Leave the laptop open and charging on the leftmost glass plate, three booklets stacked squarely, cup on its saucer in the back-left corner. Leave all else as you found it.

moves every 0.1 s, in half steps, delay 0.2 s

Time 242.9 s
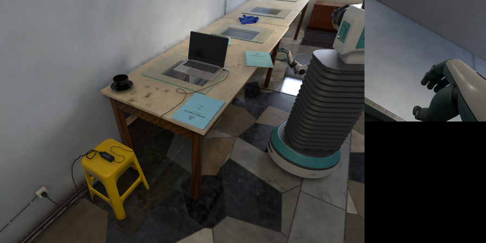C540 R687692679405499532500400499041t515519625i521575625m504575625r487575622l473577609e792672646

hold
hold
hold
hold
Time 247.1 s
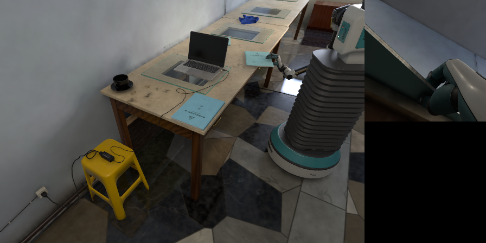C540 R670698685406495533503400495000t516539624i522555625m505555625r487554621l472554609e774679648

R507460507524506523500t503538478i498476488
R515466516518514517500
R524472527508524509500
R534478535502534503500t503537479i500474487m500488494
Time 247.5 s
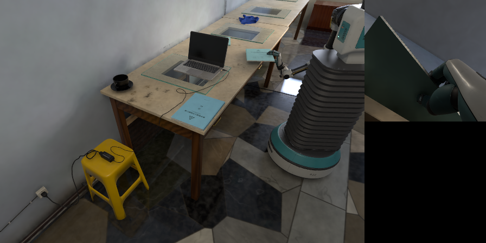C540 R671688686409473533519405476000t517541624i520557626m505555625r487553621l473553609e768679652

R539482539501536502500
R538484542501536502500
R538482542501536502500
R530484533501528502500t502537479i500474487
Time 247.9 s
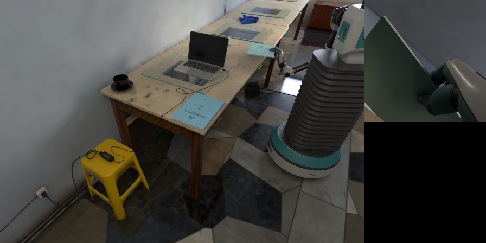C540 R678685695419471551514406470000t517541624i520557626m504554625r487552621l472552609e775677654

R515490516501516502500
R502494503
R499496498
hold
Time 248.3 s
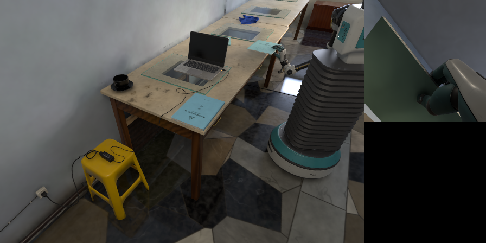C540 R683683701428471563509406468000t517541624i520557626m504554625r487552621l473552609e778676656

Rt501536479l500499500
hold
hold
R501494497
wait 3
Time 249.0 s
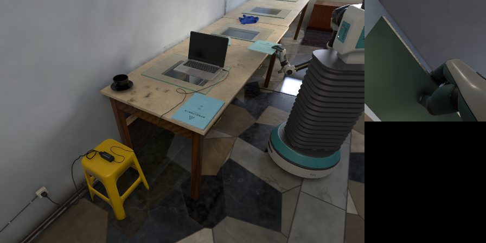C540 R683683701428471564510406468000t517541624i520557626m504554625r487552621l472552609e778676656

Rt500536480l501498500 B500501500
R499496498502500503500 B502504500
B504509500
B506513500
Rt499536480r501496499l500500499 B508518501
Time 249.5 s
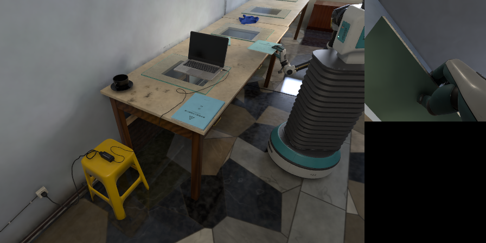C540 R683683700429470564510406468000t517541624i520557626m504554625r487552621l472552610e776676654

B511523501
B513527501
B514531500
B516535501
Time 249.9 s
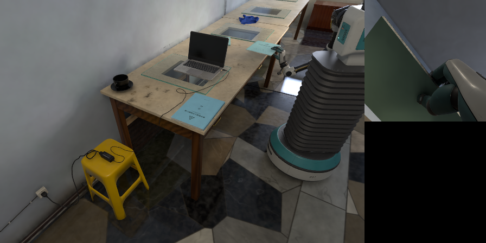C540 R679683693429470563511406468000t516541624i520557626m504554625r487552621l472552609e773676648

B518540501
B520543501
R498494497 B522547501
B523550501
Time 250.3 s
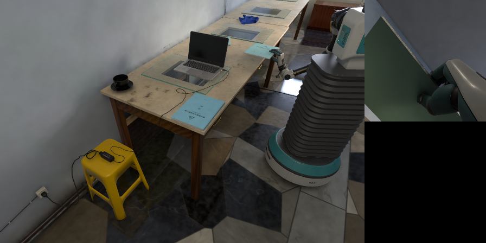C540 R671683679428470563511406468000t516541624i520557626m504554625r488552621l472553609e765676634

Rt498535480i499473486r501495498l501498500 B525554501
B526557501
B527559502
B528561502
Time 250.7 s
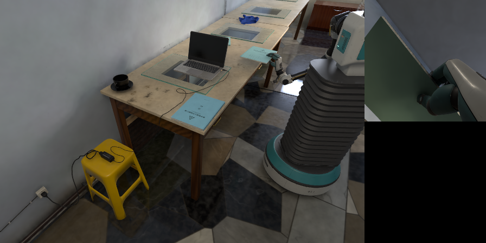C540 R660683659428470563511406468000t516541624i520557626m504554625r488552621l472552609e754676614

B529564502
B530566501
B531567502
B532568502
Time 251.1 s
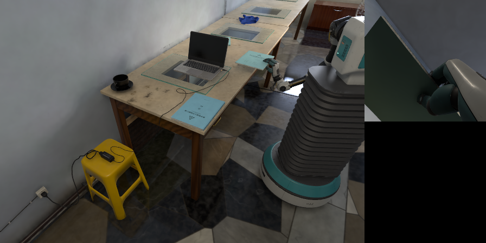C540 R644683630428470563511406468000t516541624i521557626m504554625r488552622l472552610e736676583

B532569502
B533571501
B533571502
B532570502
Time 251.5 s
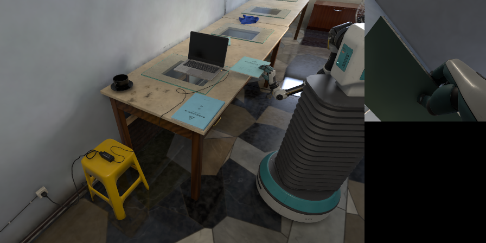C540 R630683606428470562511406468000t516541624i521557626m504554625r488552622l472552610e725676562

B532570502
B532570501
Rt497535481l502498499 B532569501
B531568502
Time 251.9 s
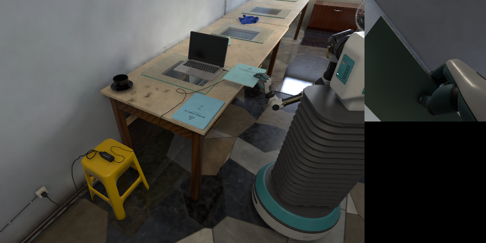C540 R614683576427470562511406468000t516541624i521557626m504554625r488552622l472552610e709676533

B530566502
B529564502
B529562501
B528560501
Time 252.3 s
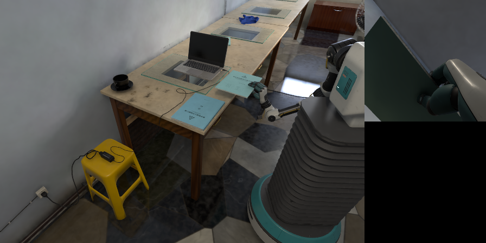C540 R598683548427470562511406468000t516541624i521557626m504554625r488552622l473552609e694676505

B526557501
B525555502
B524552502
B523548501
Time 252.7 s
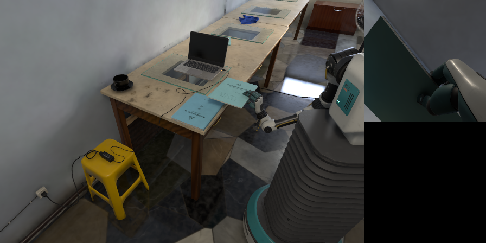C540 R584683520427470561511406468000t516540624i521557626m504554625r488552622l473552609e677676475

B521545501
B519541501
B517537501
Rt496535481r501494497l501498499 B515533501
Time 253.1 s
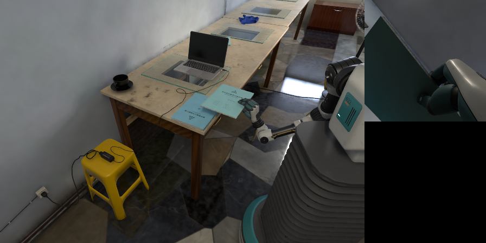C540 R574683502427470561511406468000t516540624i521557626m504554625r488552622l473552609e669676461

B513529501
B511524500
B509520500
B507516500
